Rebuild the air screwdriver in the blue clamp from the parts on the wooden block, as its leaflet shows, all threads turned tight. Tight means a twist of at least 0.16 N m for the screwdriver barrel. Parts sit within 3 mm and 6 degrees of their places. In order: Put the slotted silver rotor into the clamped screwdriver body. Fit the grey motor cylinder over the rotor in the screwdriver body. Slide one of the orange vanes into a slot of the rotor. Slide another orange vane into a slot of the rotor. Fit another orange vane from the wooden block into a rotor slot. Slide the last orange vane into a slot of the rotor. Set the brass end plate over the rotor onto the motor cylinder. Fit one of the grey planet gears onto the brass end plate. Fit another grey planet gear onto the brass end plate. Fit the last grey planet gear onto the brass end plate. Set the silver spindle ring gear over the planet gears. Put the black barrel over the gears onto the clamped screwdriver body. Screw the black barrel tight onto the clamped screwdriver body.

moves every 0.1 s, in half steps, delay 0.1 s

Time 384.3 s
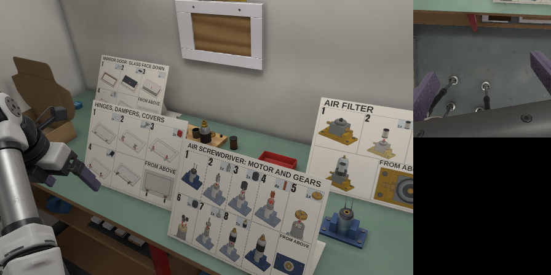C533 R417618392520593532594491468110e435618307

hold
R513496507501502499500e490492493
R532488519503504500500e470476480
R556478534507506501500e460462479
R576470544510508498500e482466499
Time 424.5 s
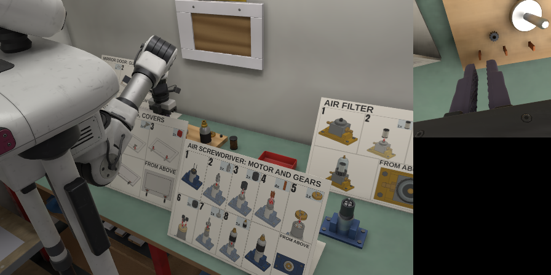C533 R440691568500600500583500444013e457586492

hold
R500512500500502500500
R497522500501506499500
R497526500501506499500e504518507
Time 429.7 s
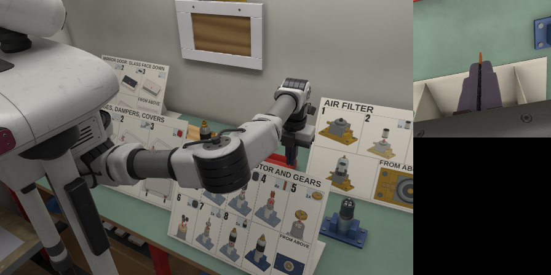C533 R550662450501600501584500446002e497600376

R578506417
R580506419
R577506419500498500500
R571506424
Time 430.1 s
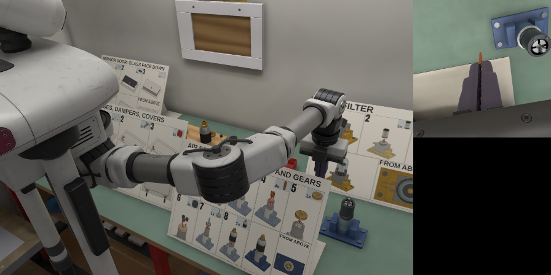C533 R566664432501600500585500447002e497604374

R556510440
R538516459
R519512480
hold
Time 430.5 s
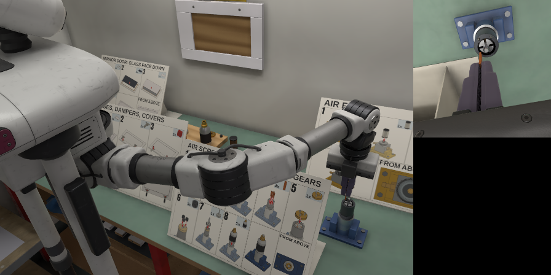C533 R578666419500600501585500448002e498607376

R501500501
hold
R500502500
R499506499
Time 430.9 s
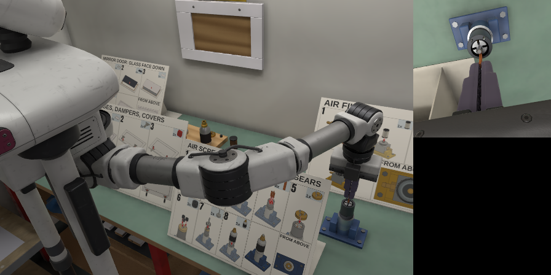C533 R579666419501600500585500448002e499607376

R497512497
hold
hold
hold
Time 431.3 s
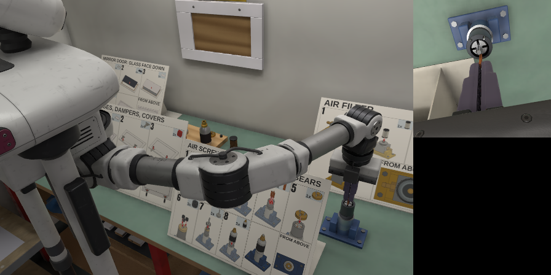C533 R578668418501600500585500448002e498608375

R500502500
R500506500
R500510500
R500510500
R500512500
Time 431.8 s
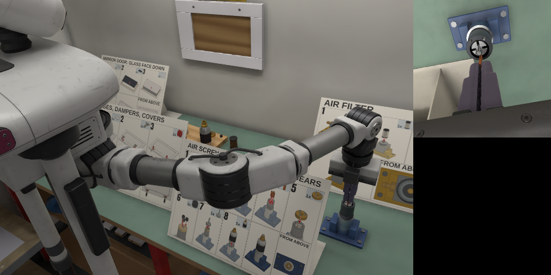C533 R578669418500600500585500448002e498609375

R501512501
R501512501
R500510500
R500510500
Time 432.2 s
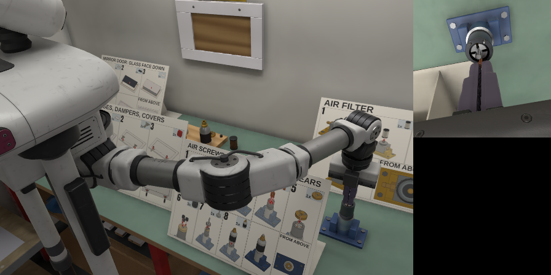C533 R579672418500600500585500448002e499610375

R500512500
R500512500
R500512500
R500510500
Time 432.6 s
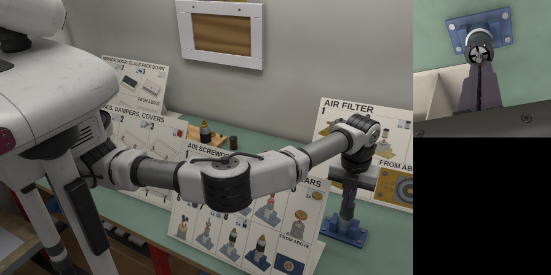C533 R579674418500600500585500448002e499611375

hold
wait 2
R500500500500500500510
hold
hold
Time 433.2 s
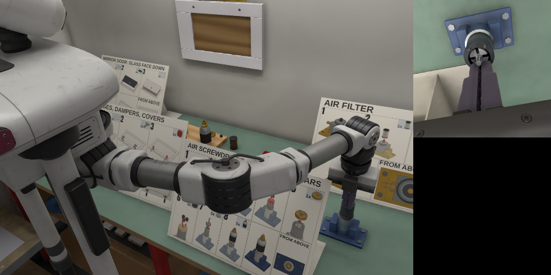C533 R579675418501600500585500448002e499612375

hold
hold
hold
hold
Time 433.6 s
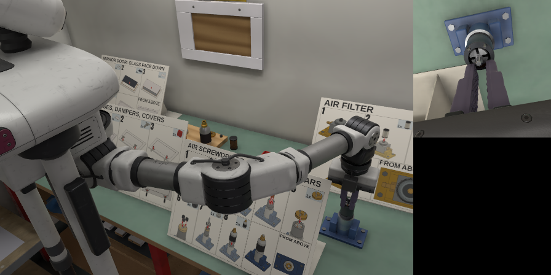C533 R579675418500600500585500448012e499612375

hold
R499474501
R493450507
R471448531
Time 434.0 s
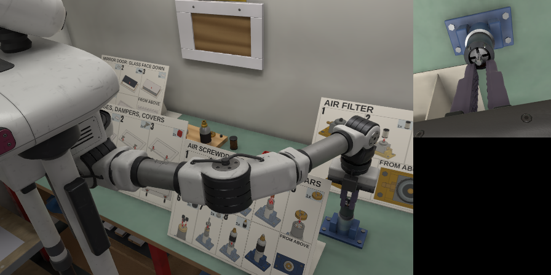C533 R578674419500600500585500448012e499611375

R446464557
R429482576
R424492583500502500500
R423498584
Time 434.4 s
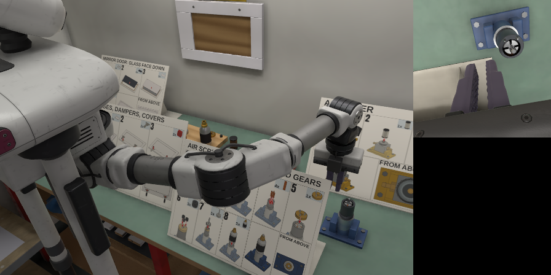C533 R569666429501600500585499448012e497605373

R423498584
R422500586
R422498586e510496521
R423498584500502503500
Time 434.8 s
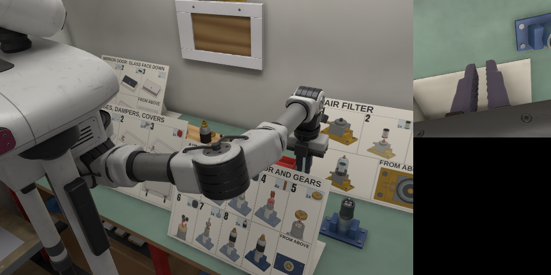C533 R553665446501600500585499447012e497602375

R423498584
R423498584
R423500584500502500500
R423500584
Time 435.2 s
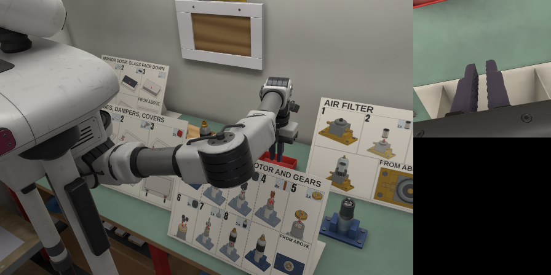C533 R537665464501600500584500446012e500600382

R423498584
R423498584
R423498584
R423500584
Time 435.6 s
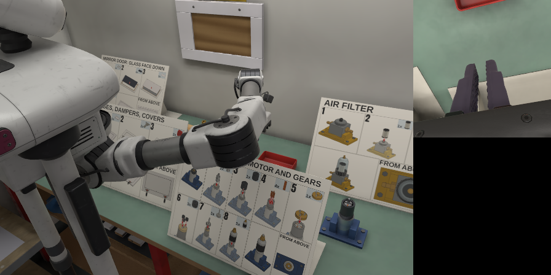C533 R520664482501600500584499446012e503598394

R423500584500502500500
R424498583
R424498583
R423498584
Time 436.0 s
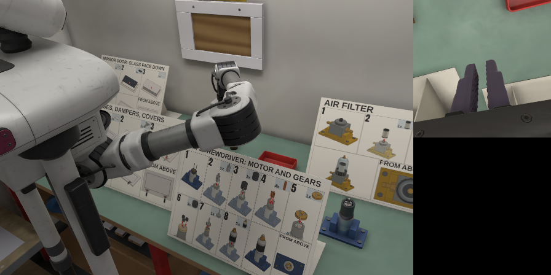C533 R504664500501600500583499445012e506596410

R423498584
R423498584500502500500
R423500584
R425500586
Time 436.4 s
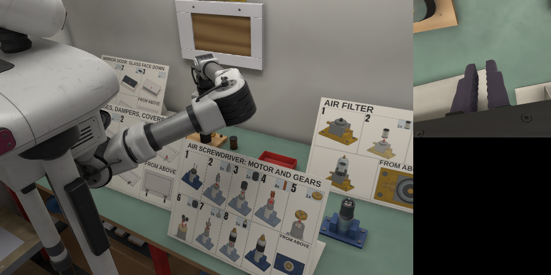C533 R488664517501600500583499445012e505595430

R425500586
R423502584
R423508584501502501500
R424516583
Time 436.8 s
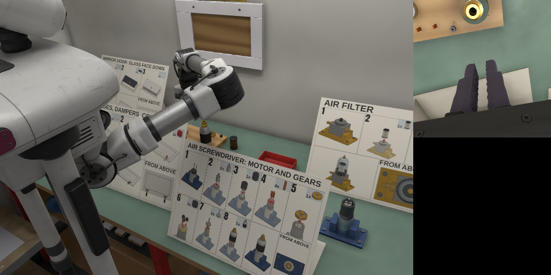C533 R472664535501600499583499444012e500595450

R427526580
R438550568501500499500
R449576557
R456590549503502500500
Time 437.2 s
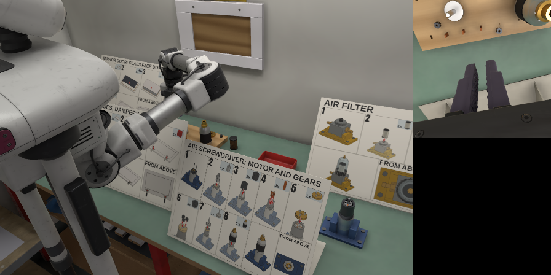C533 R457670551500600499582499443012e491600469

R459590546
R467574538
R475554526
R488528513
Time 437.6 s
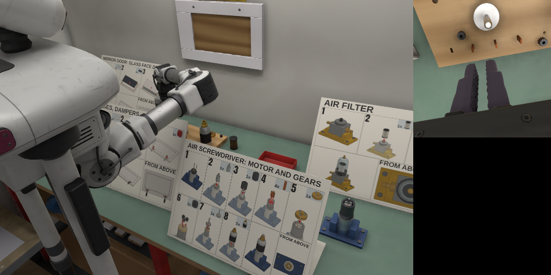C533 R448688561500600500582500443012e484611480

hold
hold
R501500499500500500500
hold
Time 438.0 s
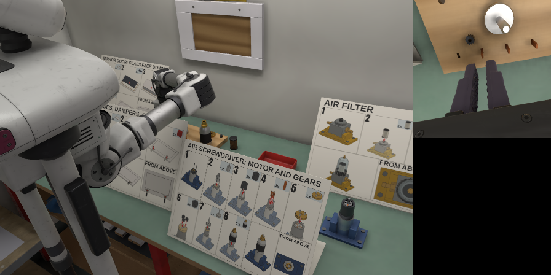C533 R446691563500600500582500443012e483613482

R503512500500502500500
R503522500500504500500
R503526500500504500500
R500522500500504500500
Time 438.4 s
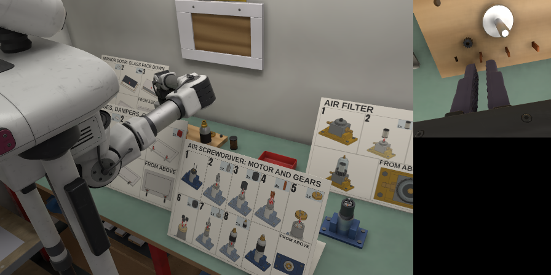C533 R447694563500600500581500441012e483614482

R500516500
R500508500
hold
hold
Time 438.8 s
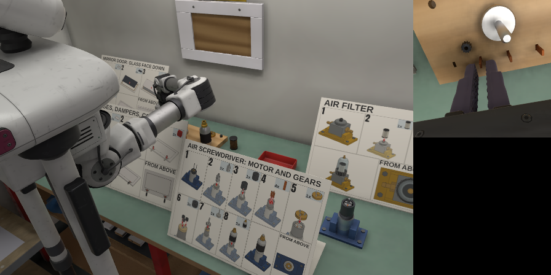C533 R447697563500600500580500440012e482616483

R500500500500500500488
hold
hold
hold
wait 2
